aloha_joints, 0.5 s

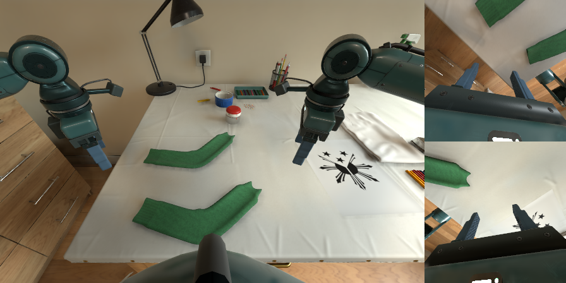R joints 98 53 -84 112 100 -99 -6, 413 -218 870, -1 1 -100, 91 -41 -1, 73. L joints 98 63 -83 117 100 -101 0, 393 264 872, 1 0 -100, -82 -57 0, 71. Torso joints 221. Base. Head 0 41. Camera 114 0 1156, 75 0 -66, 0 -100 0
[1.704, 1.094, -1.441, 2.040, 1.738, -1.756, 0.005, 0.64, 1.703, 0.930, -1.460, 1.958, 1.740, -1.733, -0.097, 0.67, 0.221, 0.000, 0.000, 0.000, 0.000, 0.721]

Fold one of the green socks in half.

[1.637, 0.894, -1.480, 1.802, 1.644, -1.694, -0.147, 0.36, 1.658, 0.560, -1.517, 1.560, 1.654, -1.656, -0.486, 0.37, 0.221, 0.000, 0.000, 0.000, -0.001, 0.721]
